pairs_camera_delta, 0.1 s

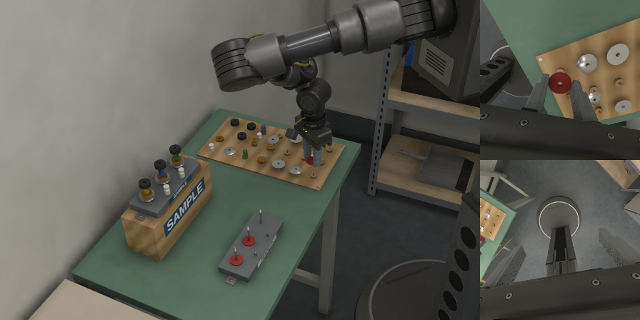R 589 -497 1556, 5 77 64, 93 -28 26, 110. L 200 -5 1624, 6 76 65, -50 -54 68, 33. Base. Camera 1125, -5 -77 -64

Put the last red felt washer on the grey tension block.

R: position x=+0 y=+0 z=-1 | L: position x=-32 y=+8 z=-43 rotation rx=-0.3 ry=-0.1 rz=+0.0 grip=-5 | base forward=+0 left=+0 turn_left=+0.0
